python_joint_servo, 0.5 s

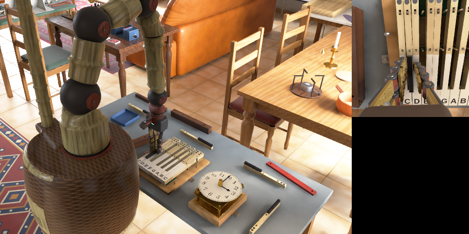R joints -13 20 52 103 16 5 -12, 402 95 65, -1 2 -100, 15 -99 -3, 17. Torso joints 342. Base. Camera -385 -969 1095, 54 64 -54, 77 -64 2
arm.servo_j([-0.228, 0.351, 0.909, 1.793, 0.288, 0.094, -0.206])
arm.gripper.move(0.017)
torso.move(0.342)
base.move(0.000, 0.000, 0.000)

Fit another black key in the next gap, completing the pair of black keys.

arm.servo_j([-0.217, 0.311, 0.875, 1.832, 0.269, 0.128, -0.206])
